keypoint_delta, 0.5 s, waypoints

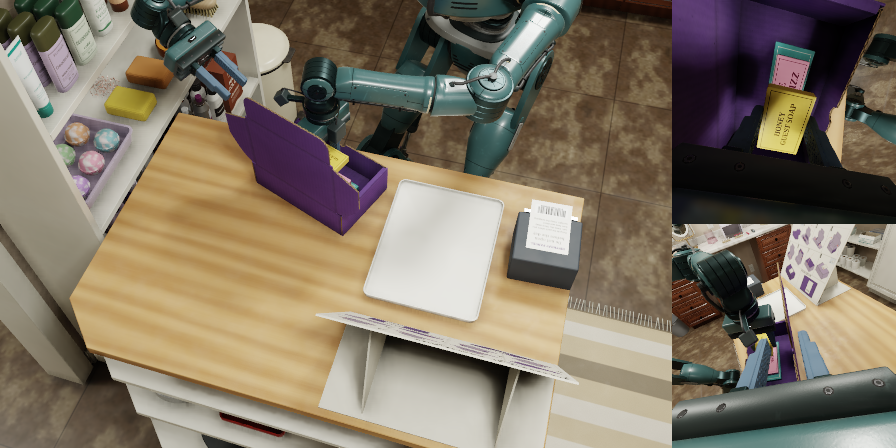R -233 960 993, 71 42 -57, -62 -1 -78, 35. L -70 1136 970, 0 100 0, 63 0 78, 49. Base. Camera 2051, -4 82 58, 100 4 0

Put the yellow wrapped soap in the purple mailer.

R500500500 L494543504494499493506499508 B500500500
